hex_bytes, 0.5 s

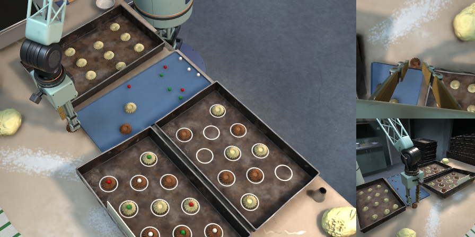R -373 1185 760, 1 100 0, -67 0 75, 52. Base. Camera 2111, 1 84 54, 100 -1 0

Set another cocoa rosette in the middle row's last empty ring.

80380B843800800800B3D800800800
